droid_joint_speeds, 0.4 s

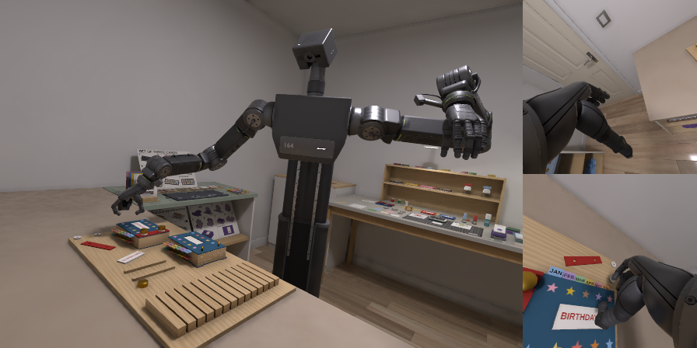R joints -32 42 29 102 26 -58 42, 330 -569 94, -1 1 -100, 69 -73 -1, 29, tips 13 11 92, 13 69 93, 5 36 63, -8 34 55, -18 33 50. L joints -45 82 68 133 80 -81 36, 395 360 420, 0 0 -100, -100 0 0, 81, tips 13 10 103, 18 -89 104, 3 -90 105, -11 -90 102, -24 -88 86. Torso joints 846. Base. Camera 1102 124 400, -95 -27 -12, -29 95 10

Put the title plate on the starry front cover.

[0.52, -0.20, -0.38, 0.00, -0.52, -0.57, 0.53, 0.74, 0.001, 0.015, -0.002, 0.001, -0.012, -0.004, 0.000, 0.000, -0.002, 0.000, 0.000, 0.000, 0.000, 0.000, 0.000, 0.00, -0.01, 0.01, 0.01, 0.00, -0.01, 0.00, 0.00, 0.000, 0.000, 0.000, 0.000, 0.000, 0.000, 0.000, 0.000, 0.000, 0.000, 0.000, 0.000, 0.000, 0.000, 0.000, 0.000, 0.000, 0.000, 0.000]
